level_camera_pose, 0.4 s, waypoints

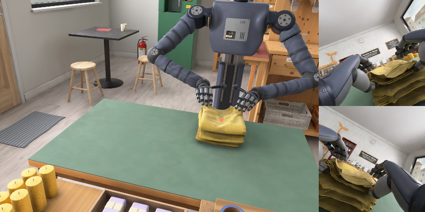R 238 491 1055, -2 55 -84, -15 -83 -54, 41, tips 15 18 125, 21 74 125, 4 74 125, -13 75 122, -28 76 109. L 356 490 1022, -57 51 -64, 15 83 54, 41, tips 15 -18 125, 21 -74 125, 4 -74 125, -12 -75 122, -28 -76 109. Base. Camera 583, 1 43 91, 100 -3 0
R560623514498555416485417446041t500500500i500500500m500500500r500500500l500500500 L589623505443551436515583554041t500500500i500500500m500500500r500500500l500500500 B500500500

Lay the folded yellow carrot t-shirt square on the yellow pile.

R558622514498555416485417446046t498494500 L590623505443552436515583554046t497505500
